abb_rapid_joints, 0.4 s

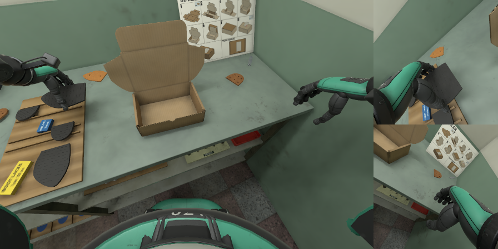R joints 26 124 -38 131 106 -22 3, 388 -359 150, 0 0 -100, 95 30 0, 60, tips 15 9 124, 21 85 126, 4 84 125, -13 85 122, -27 87 109. L joints 6 89 -6 114 57 -57 51, 487 421 118, 1 1 -100, -96 -28 -1, 96, tips 15 12 123, 21 -104 124, 4 -103 125, -12 -102 122, -28 -97 106. Torso joints 258. Base. Head 0 50. Camera 122 0 478, 55 0 -83, 0 -100 0
T_ROB_R: MoveAbsJ [25.6,124.4,-37.8,131.1,105.6,-22.1,3.2], vmax, fine, tool0;
T_ROB_R: g_MoveTo 60.1;
T_ROB_R: Set_thumb [14.9,9.2,124.3];
T_ROB_R: Set_index [20.7,84.7,125.6];
T_ROB_R: Set_middle [3.9,84.0,125.4];
T_ROB_R: Set_ring [-12.7,84.7,121.6];
T_ROB_R: Set_little [-27.2,86.6,109.2];
T_ROB_L: MoveAbsJ [5.7,89.0,-6.5,114.3,57.4,-57.2,50.9], vmax, fine, tool0;
T_ROB_L: g_MoveTo 96.0;
T_ROB_L: Set_thumb [14.9,12.3,122.8];
T_ROB_L: Set_index [21.0,-104.2,124.3];
T_ROB_L: Set_middle [4.3,-103.4,124.8];
T_ROB_L: Set_ring [-12.4,-102.1,122.3];
T_ROB_L: Set_little [-28.1,-96.9,106.1];
Set_torso [257.6];
Set_base [0.0,0.0,0.0];
Set_head [0.0,50.3];

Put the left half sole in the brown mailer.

T_ROB_R: MoveAbsJ [25.6,124.4,-37.8,131.1,105.7,-22.1,3.1], vmax, fine, tool0;
T_ROB_R: g_MoveTo 60.2;
T_ROB_R: Set_thumb [14.9,9.8,124.1];
T_ROB_R: Set_index [20.3,84.3,125.7];
T_ROB_R: Set_middle [4.3,84.9,125.4];
T_ROB_R: Set_ring [-12.7,85.2,121.6];
T_ROB_R: Set_little [-27.2,86.7,109.2];
T_ROB_L: MoveAbsJ [15.1,78.2,-12.9,128.8,47.7,-73.7,58.9], vmax, fine, tool0;
T_ROB_L: g_MoveTo 86.1;
T_ROB_L: Set_thumb [15.0,-8.1,127.6];
T_ROB_L: Set_index [20.8,-90.1,127.4];
T_ROB_L: Set_middle [4.7,-99.3,125.1];
T_ROB_L: Set_ring [-12.2,-101.1,122.4];
T_ROB_L: Set_little [-28.0,-97.1,106.6];
Set_base [0.0,0.1,0.0];
Set_head [-0.1,50.3];
